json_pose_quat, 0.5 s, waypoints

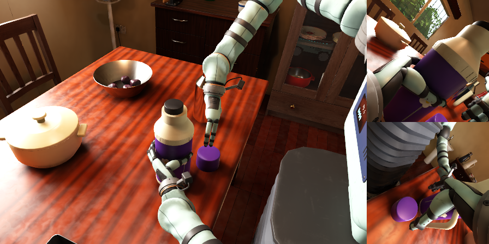R 367 -208 138, 1 0 -100, -19 98 0, 81, tips 12 -14 101, 17 90 104, 3 93 103. L 447 -104 128, -3 -100 3, -100 3 0, 81, tips 14 13 102, 19 -97 98, 4 -98 100. Base. Camera 227 407 674, 28 -73 -63, -92 -38 4
{"right": {"position": [0.367, -0.208, 0.138], "rotation": [0.003, -0.096, 0.995, -0.002], "gripper": 0.081, "thumb": [0.012, -0.014, 0.101], "index": [0.017, 0.090, 0.104], "middle": [0.003, 0.093, 0.103]}, "left": {"position": [0.447, -0.104, 0.128], "rotation": [0.516, 0.484, -0.501, 0.498], "gripper": 0.081, "thumb": [0.014, 0.013, 0.102], "index": [0.019, -0.097, 0.098], "middle": [0.004, -0.098, 0.100]}, "base": [0.000, 0.000, 0.000]}

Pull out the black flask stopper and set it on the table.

{"right": {"position": [0.383, -0.190, 0.276], "rotation": [0.001, 0.034, 0.999, -0.002], "thumb": [0.012, -0.013, 0.101], "index": [0.017, 0.093, 0.102], "middle": [0.003, 0.093, 0.104]}, "left": {"thumb": [0.011, -0.020, 0.105], "index": [0.018, -0.078, 0.103], "middle": [0.003, -0.081, 0.103]}}
